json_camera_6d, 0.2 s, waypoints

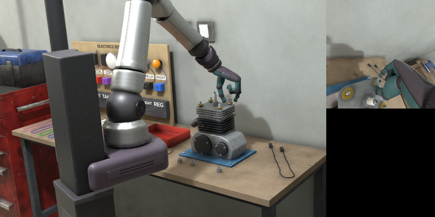R 249 -36 1721, 6 96 27, 99 -8 7, 15, tips 15 26 124, 15 68 125, 6 43 74, -10 40 66, -22 39 59. Base. Camera 1451, -7 -96 -26
{"arm": {"position": [0.249, -0.036, 1.721], "rotation": [-0.086, -0.261, 0.962, 0.995, -0.080, 0.067], "gripper": 0.015, "thumb": [0.015, 0.026, 0.124], "index": [0.015, 0.068, 0.125], "middle": [0.006, 0.043, 0.074], "ring": [-0.010, 0.040, 0.066], "little": [-0.022, 0.039, 0.059]}, "base": [0.000, 0.000, 0.000]}

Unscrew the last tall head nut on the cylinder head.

{"arm": {"position": [0.249, -0.037, 1.721], "rotation": [0.512, -0.257, 0.819, 0.856, 0.074, -0.512], "gripper": 0.015, "thumb": [0.015, 0.026, 0.124], "index": [0.015, 0.068, 0.125], "middle": [0.006, 0.044, 0.074], "ring": [-0.010, 0.040, 0.066], "little": [-0.022, 0.039, 0.059]}, "base": [0.000, 0.000, 0.000]}
